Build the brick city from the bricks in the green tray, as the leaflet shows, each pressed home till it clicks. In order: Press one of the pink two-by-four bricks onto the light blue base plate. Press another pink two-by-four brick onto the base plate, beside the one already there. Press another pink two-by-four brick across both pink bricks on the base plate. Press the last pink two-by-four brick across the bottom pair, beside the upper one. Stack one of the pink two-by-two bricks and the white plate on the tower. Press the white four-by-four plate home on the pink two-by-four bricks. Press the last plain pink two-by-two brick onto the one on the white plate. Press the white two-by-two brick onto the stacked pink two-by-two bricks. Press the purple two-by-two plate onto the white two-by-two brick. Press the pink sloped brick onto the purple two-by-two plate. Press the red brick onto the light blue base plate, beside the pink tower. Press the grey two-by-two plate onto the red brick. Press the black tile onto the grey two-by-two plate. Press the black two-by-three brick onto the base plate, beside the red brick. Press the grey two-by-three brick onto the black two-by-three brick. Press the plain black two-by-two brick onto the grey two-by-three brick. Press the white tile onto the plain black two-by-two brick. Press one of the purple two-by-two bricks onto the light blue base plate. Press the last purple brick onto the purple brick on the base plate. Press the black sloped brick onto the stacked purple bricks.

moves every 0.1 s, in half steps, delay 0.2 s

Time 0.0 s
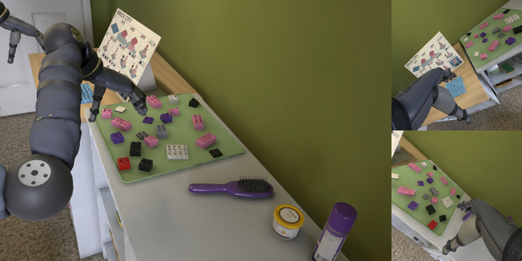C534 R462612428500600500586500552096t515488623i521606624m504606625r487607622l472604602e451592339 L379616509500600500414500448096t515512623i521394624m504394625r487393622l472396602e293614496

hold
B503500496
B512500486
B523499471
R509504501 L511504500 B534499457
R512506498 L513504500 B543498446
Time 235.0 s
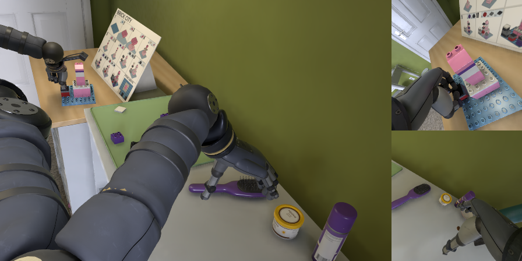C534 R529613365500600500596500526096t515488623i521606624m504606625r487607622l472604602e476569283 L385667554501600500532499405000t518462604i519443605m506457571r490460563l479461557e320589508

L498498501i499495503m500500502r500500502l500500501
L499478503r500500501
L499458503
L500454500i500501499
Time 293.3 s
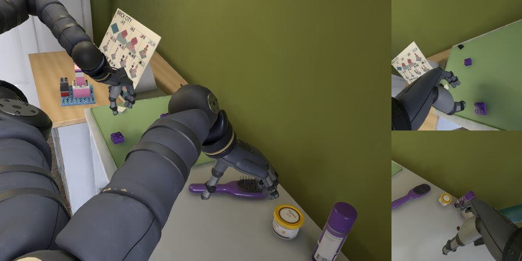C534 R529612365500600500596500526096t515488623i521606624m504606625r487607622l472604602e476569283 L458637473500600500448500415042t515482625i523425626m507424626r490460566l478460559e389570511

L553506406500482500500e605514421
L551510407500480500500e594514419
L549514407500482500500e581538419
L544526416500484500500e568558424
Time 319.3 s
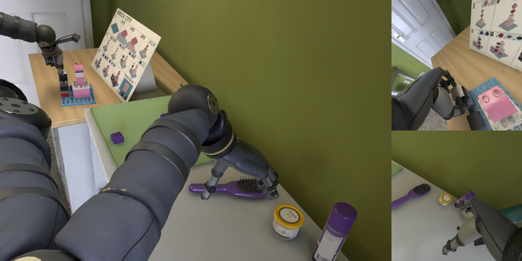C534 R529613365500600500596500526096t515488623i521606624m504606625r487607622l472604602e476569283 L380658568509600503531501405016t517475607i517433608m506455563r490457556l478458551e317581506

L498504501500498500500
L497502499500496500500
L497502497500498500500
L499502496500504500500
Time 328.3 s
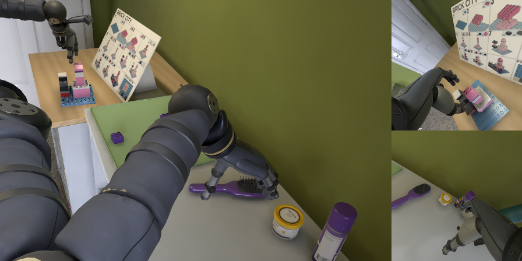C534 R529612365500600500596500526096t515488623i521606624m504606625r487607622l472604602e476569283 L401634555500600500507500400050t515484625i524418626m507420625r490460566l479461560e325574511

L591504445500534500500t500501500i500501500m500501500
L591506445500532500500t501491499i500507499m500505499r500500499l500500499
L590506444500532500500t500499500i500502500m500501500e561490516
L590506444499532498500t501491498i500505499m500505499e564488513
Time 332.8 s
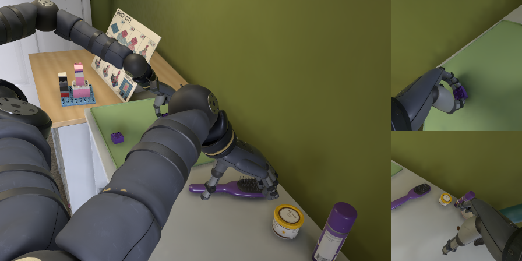C534 R529613365500600500596500526096t515488623i521606624m504606625r487607622l472604602e476569283 L490656499500600501413500451027t515475624i523433625m506434625r490460565l479461559e395581509

Li497520493l501500498
Lr500500497l500500498
hold
L498496501r500500497l500500498
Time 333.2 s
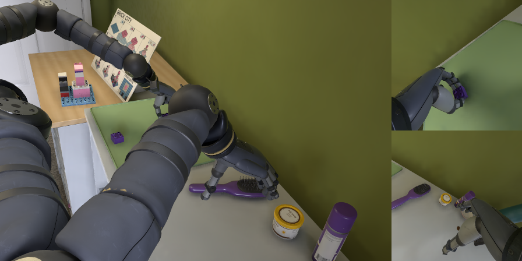C534 R529613365500600500596500526096t515488623i521606624m504606625r487607622l472604602e476569283 L490656499500600501413500451025t515474624i524434625m506434625r490460561l479461555e395581509

L494478502
L487458505
L462446514500502500500t505460482r499499498l500499499
L434446524e432464525
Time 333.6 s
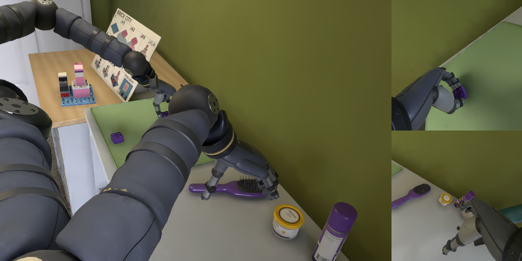C534 R529613365500600500596500526096t515488623i521606624m504606625r487607622l472604602e476569283 L490653499500600501413501451025t515474624i524434625m506434625r491460558l479461553e394580510

Re500504500 L416450533498504501500e412466528
L407460536498506501500r500498499l500499499e398470523
L403470538500506500500
L401476538501504502500
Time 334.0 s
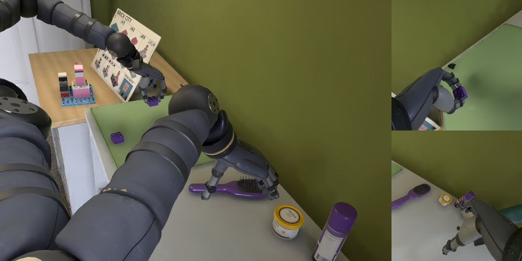C534 R529613365500600501596500526096t515488623i521606624m504606625r487607622l472604602e476569282 L475642505500600500412501453025t515474624i524434625m506434625r490459557l479460552e381573514

L399482539499504503500
L399488539498506501500e388498496
L399496539500506500500
L399502539501504502500
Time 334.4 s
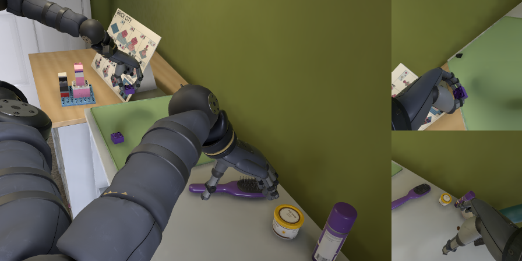C534 R529613365500600501596500526096t515488623i521606624m504606625r487607622l472604602e476570283 L451637514501600500410501457025t515474624i524434625m506434625r490458556l478459551e351571517

L399510539499504503500
L399516539500506500500
L401524538500506500500
L403530538
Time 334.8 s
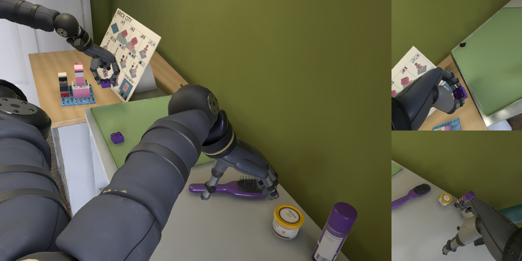C534 R529613365500600500596500526096t515488623i521606624m504606625r487607622l472604602e476570283 L429639523501600501408501460025t515474624i524434625m506434625r490458556l478459551e327575512

L405534537498504501500
L407538536500506500500
L409546538501504502500
L413552536501504502500
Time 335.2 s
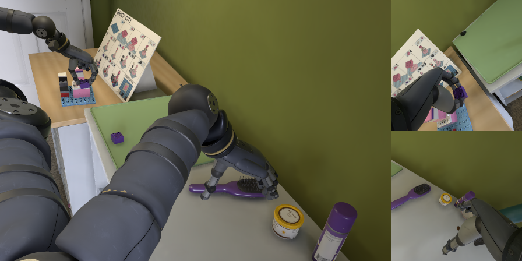C534 R529613365500600500596500526096t515488623i521606624m504606625r487607622l472604602e476570283 L411645530501600500407501463025t515474624i524434625m506434625r490458556l478459551e314580505

L427558529
L444562521500502500500
L468558512500502500500
L488546507
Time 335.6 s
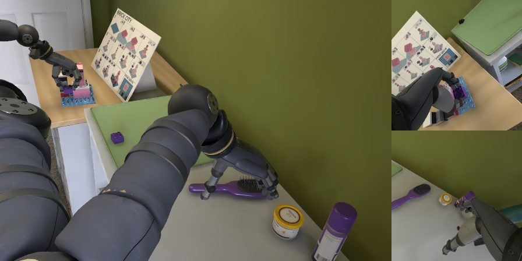C534 R529612365500600500596500526096t515488623i521606624m504606625r487607622l472604602e476570283 L393658537500600500406500465025t515474624i524434625m506434625r490458556l478459551e303583496

L498526501
hold
hold
hold
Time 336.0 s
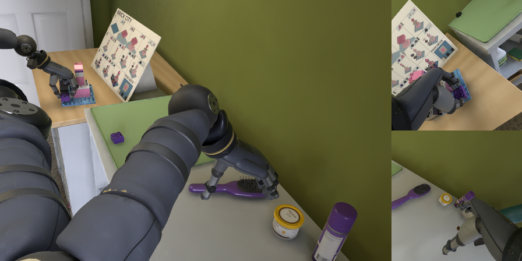C534 R529613365500600500596500526096t515488623i521606624m504606625r487607622l472604602e476570283 L391665538500600500406500466025t515474624i524434625m506434625r490458556l478459551e304583497

L500506500
L499514498500502500500
L497514497
L497508499
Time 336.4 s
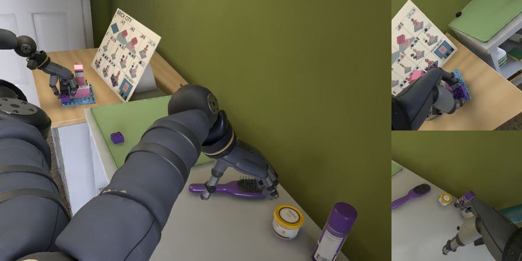C534 R529613365500600500596500526096t515488623i521606624m504606625r487607622l472604602e476570283 L391666538500600501406500466025t515474624i524434625m506434625r490458556l478459551e304583497

L499504498500498500500
L504502499500496500500
L504500500500498500500
L503500501500504500500
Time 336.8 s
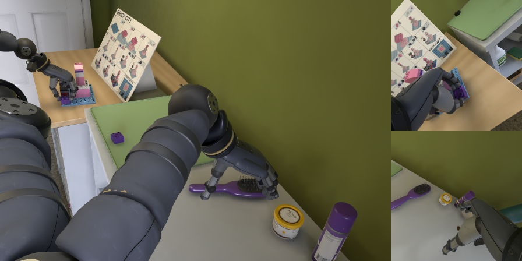C534 R529613365500600500596500526096t515488623i521606624m504606625r487607622l472604602e476570283 L391667538500600501406500465025t515474624i524434625m506434625r490458556l478459551e305584498

L499500503500506500500
L497502503500506500500
L496502501500500500500
L497500499500496500500
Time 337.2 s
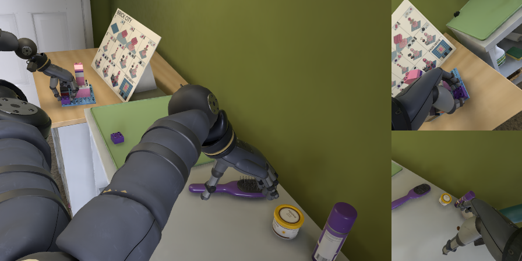C534 R529613365500600500596500526096t515488623i521606624m504606625r487607622l472604602e476570283 L391667538500600500405500468025t515474624i524434625m506434625r490458556l478459551e305584498

L499500496500496500500
L501502497
L502504499
L501506502
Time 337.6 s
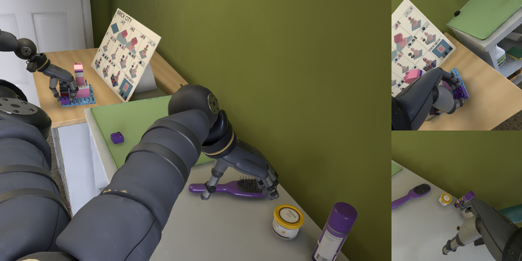C534 R529613365500600500596500526096t515488623i521606624m504606625r487607622l472604602e476570283 L391667538500600501406500466025t515474624i524434625m506434625r490458556l478459551e305584498

L501512502
L500516500
L500520500
L501520502
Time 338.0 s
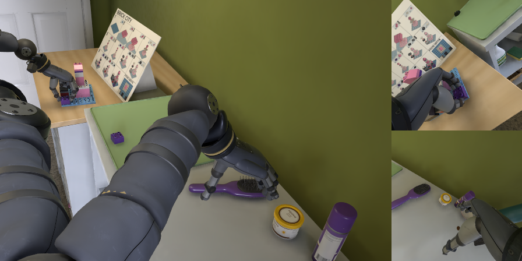C534 R529613365500600501596500526096t515488623i521606624m504606625r487607622l472604602e476569283 L391668538500600501406501466025t515474624i524434625m506434625r490458556l478459551e305584498

L498518501
hold
L498514501
L498508501
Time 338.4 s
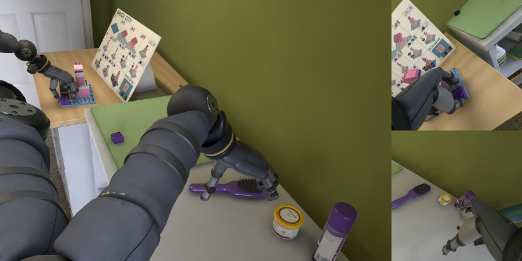C534 R529613365500600501596500526096t515488623i521606624m504606625r487607622l472604602e476569283 L391668538501600501406501466025t514475624i524435625m506435624r490458556l478459551e306584499

hold
L500508500
hold
hold
L500504500
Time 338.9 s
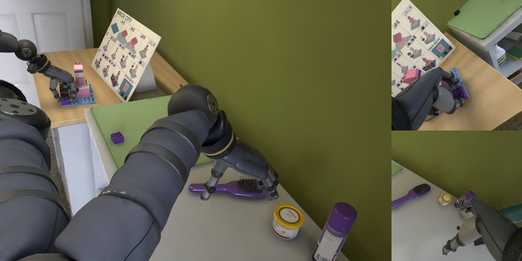C534 R529613365500600501596500526096t515488623i521606624m504606625r487607622l472604602e476570283 L391668538500600501406500466025t514475624i524435625m506435624r490458556l478459551e305584498

L500498500
L500494500
L500490500
hold
L500496500
hold
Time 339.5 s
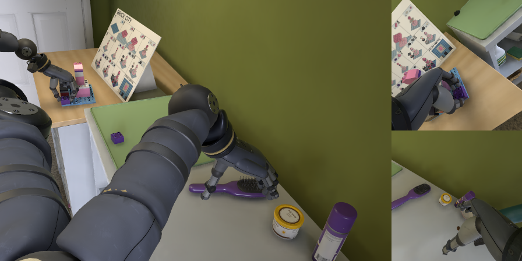C534 R529613365500600500596500526096t515488623i521606624m504606625r487607622l472604602e476570283 L391667538500600500406500466025t515475624i524434625m506434625r490458556l478459551e305584498

hold
L501500504499498498500
L502502506
L503506503
L503506501500498500500
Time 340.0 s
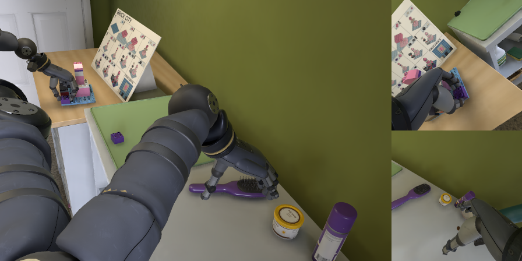C534 R529613365500600500596500526096t515488623i521606624m504606625r487607622l472604602e476570283 L391667538501600500406501466025t515475624i524434625m506434625r490458556l478459551e305584498

L501504502500496500500
L498500501500496500500
hold
L497500499500502500500
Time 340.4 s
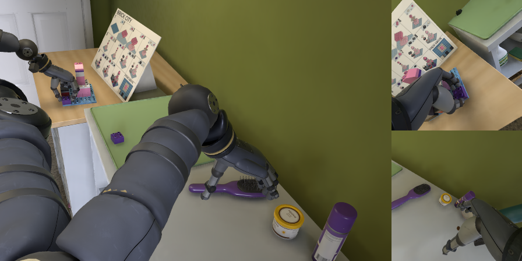C534 R529613365500600500596500526096t515488623i521606624m504606625r487607622l472604602e476570283 L392668539501600500407501464025t515474624i524434625m506434625r490458556l478459551e306584499

L497500499500506500500
L499500496500506500500
L503500497499502498500
L504500499499496498500
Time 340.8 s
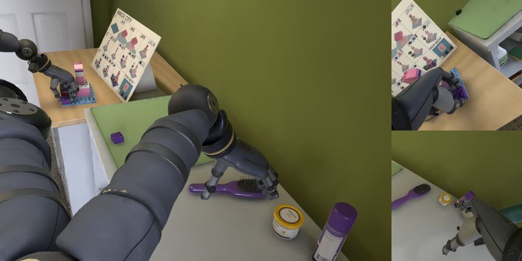C534 R529613365500600500596500526096t515488623i521606624m504606625r487607622l472604602e476570283 L391668539501600500406501466025t515474624i524434625m506434625r490458556l478459551e306584499

L503502503500494500500
L501502504500494500500
L497502503500498500500
L494502502500504500500
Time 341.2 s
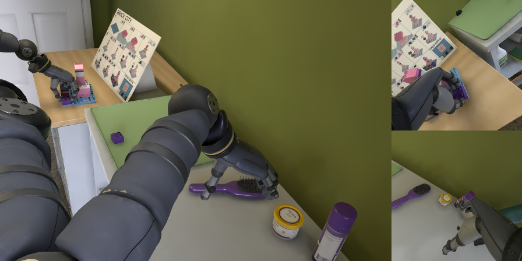C534 R529613365500600500596500526096t515488623i521606624m504606625r487607622l472604602e476570283 L392668539501600500407501464025t515474624i524434625m506434625r490458556l478459551e306584499

L496502500500506500500
L499502496500504500500
L501504497
L502506499500498500500
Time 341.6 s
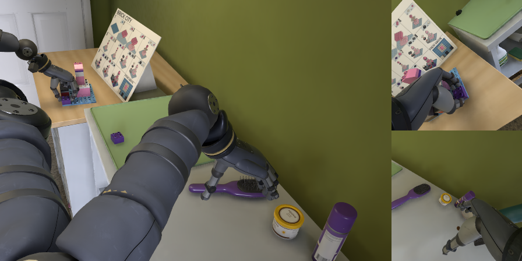C534 R529613365500600500596500526096t515488623i521606624m504606625r487607622l472604602e476570283 L391668539501600500406501466025t515474624i524434625m506434625r490458556l478459551e306584499

L502512499
L500518500
L500524500
L500528500
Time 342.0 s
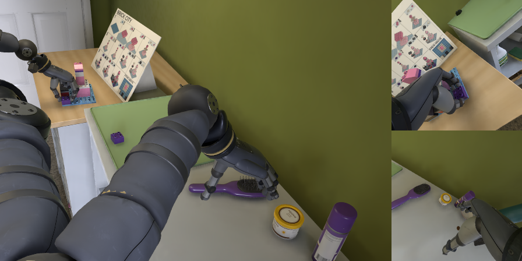C534 R529612365500600501596500526096t515488623i521606624m504606625r487607622l472604602e476569283 L391668539501600500406501465025t515475624i524435625m506434625r490458556l478459551e306584499

hold
hold
L497520499
L497514499
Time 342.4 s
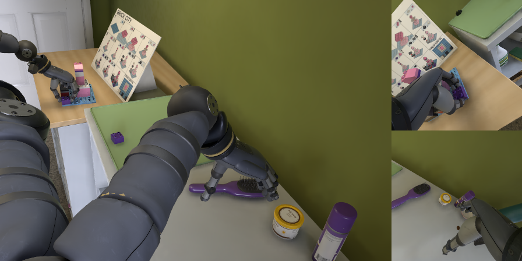C534 R529613364500600501596500526096t515488623i521606624m504606625r487607622l472604602e476569283 L391669539502600501406502465025t514475624i524435624m506435624r490458556l478459551e306584499

hold
hold
L499514498
hold
L500512500
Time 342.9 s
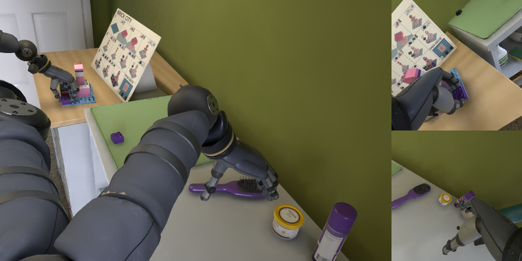C534 R529613365500600501596500526096t515488623i521606624m504606625r487607622l472604602e476570283 L391669539501600500406502465025t514475624i524435624m506435624r490458556l478459551e306584499

L500506500
L500500500
L500496500
L500492500
hold
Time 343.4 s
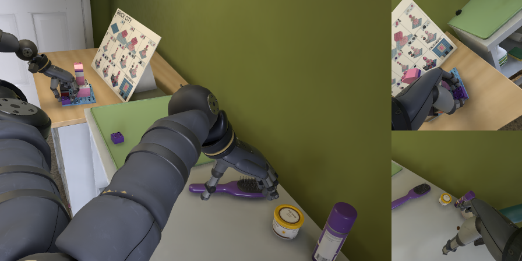C534 R529613365500600500596500526096t515488623i521606624m504606625r487607622l472604602e476570283 L391668539501600500406501465025t515475624i524435625m506435624r490458556l478459551e306584499

L499496498
hold
hold
L503500503
L504502505499502498500
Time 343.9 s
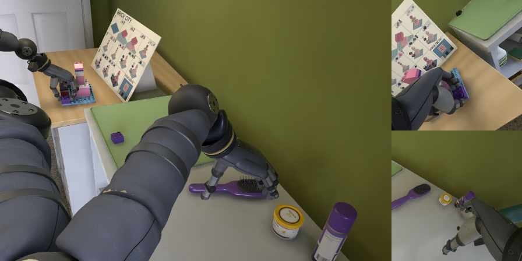C534 R529612365500600500596500526096t515488623i521606624m504606625r487607622l472604602e476570283 L391667539501600500406501465025t515475624i524435625m506435624r490458556l478459551e305584498

L502504506
L499506503
L497504499500498500500
L499502496500496500500
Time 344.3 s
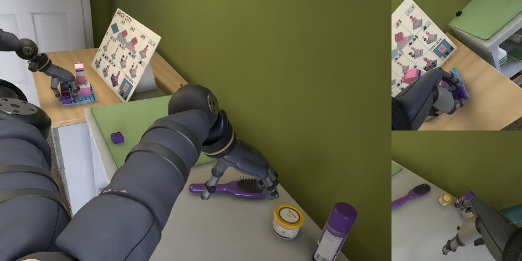C534 R529613365500600500596500526096t515488623i521606624m504606625r487607622l472604602e476570283 L392668539502600499406502466025t515475624i524435625m506435624r490458556l478459551e306584499

L501500497500498500500
L503500497500504500500
L503502501500506500500
L501502504500506500500
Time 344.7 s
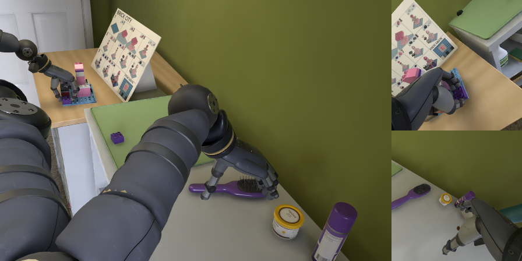C534 R529613365500600500596500526096t515488623i521606624m504606625r487607622l472604602e476570283 L392668539502600500406502465025t515475624i524435625m506435624r490458556l478459551e306584499

L500502504500502500500
L497502503500496500500
L496502500500494500500
L497502497500494500500
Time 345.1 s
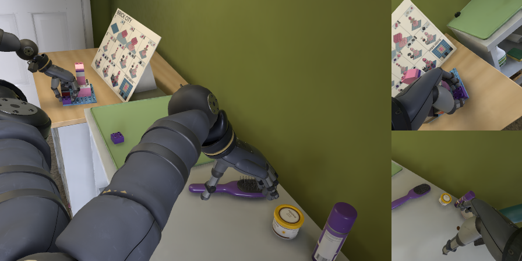C534 R529613365500600500596500526096t515488623i521606624m504606625r487607622l472604602e476570283 L392668539502600499405502468025t515475624i524435625m506435624r490458556l478459551e306584499

L499502496498498501500
L500502496498504501500
L504502499500506500500
L503502503500504500500
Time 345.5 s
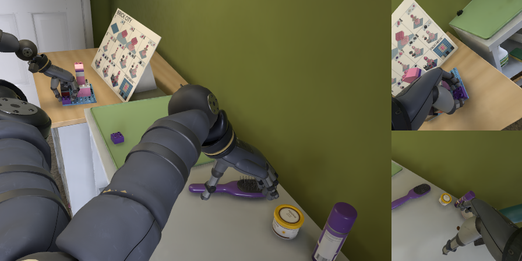C534 R529613365500600500596500526096t515488623i521606624m504606625r487607622l472604602e476570283 L391668539502600499406502465025t514475624i524435625m506435624r490458556l478459551e306584499

L501504504
L501508502500498500500
L500514500
L498520501
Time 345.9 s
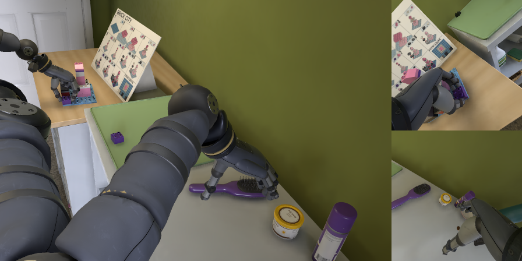C534 R529613365500600500596500526096t515488623i521606624m504606625r487607622l472604602e476570283 L392668539502600499406502467025t515475624i524435625m506435624r490458556l478459551e306584499

L498526501
L498530501
L498530501
L498528501
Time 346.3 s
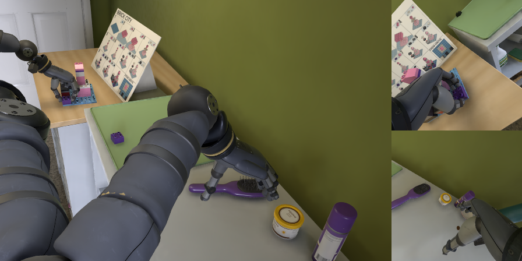C534 R529613364500600501596500526096t515488623i521606624m504606625r487607622l472604602e476569283 L392669539503600500406503466025t515476624i524435624m506436624r490458556l478459551e307584499

L498522501
L498516501
L498514501
hold
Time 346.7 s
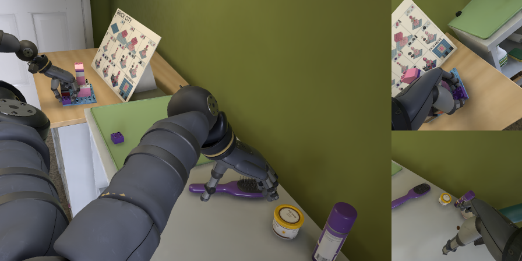C534 R529613365500600501596500526096t515488623i521606624m504606625r487607622l472604602e476570283 L392669539502600500406502466025t515476624i524436624m506436623r490458556l478459551e307584499

hold
L498508501
L498500501
L498496501
L500492500
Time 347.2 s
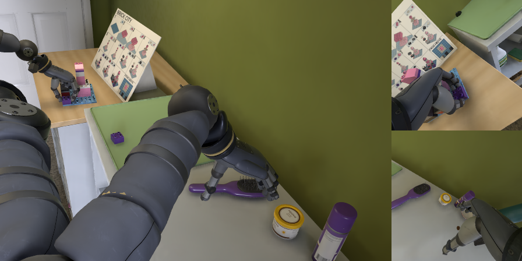C534 R529613365500600500596500526096t515488623i521606624m504606625r487607622l472604602e476570283 L392669539502600499406502466025t515476624i524435624m506436624r490458556l478459551e306584499

hold
L500494500
hold
hold
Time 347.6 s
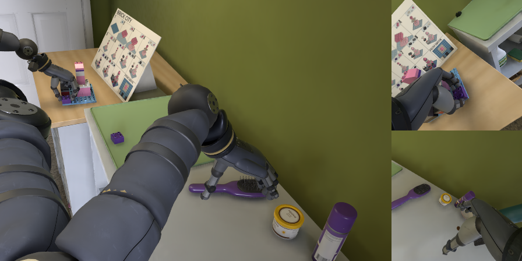C534 R529612365500600500596500526096t515488623i521606624m504606625r487607622l472604602e476570283 L392668539502600499406502466025t515476624i524435624m506435624r490458556l478459551e306584499

L502502506
L505504507499498498500
L503506503
L502506499
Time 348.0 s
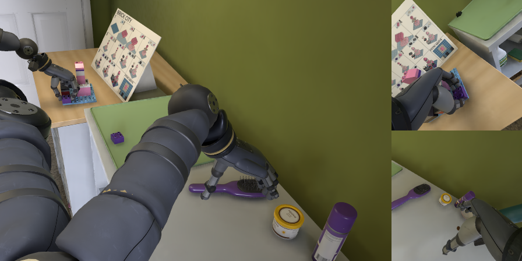C534 R529612365500600500596500526096t515488623i521606624m504606625r487607622l472604602e476570283 L392668540502600499406502466025t515476624i524435624m506435624r490458556l478459551e306584499

L502504499500498500500
L502500499500496500500
L501502502500500500500
L499502503498504501500
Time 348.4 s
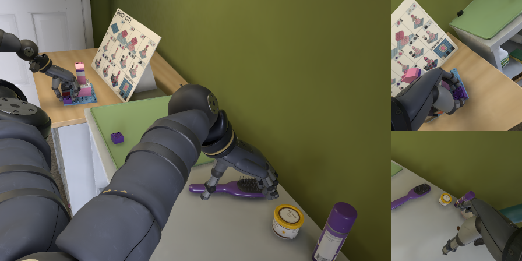C534 R529612365500600500596500526096t515488623i521606624m504606625r487607622l472604602e476570283 L392669540503600499406503465025t515476624i524435624m506435624r490458556l478459551e307584500

L496502501498506501500
L496502500500506500500
L497502497500500500500
L499502496500496500500
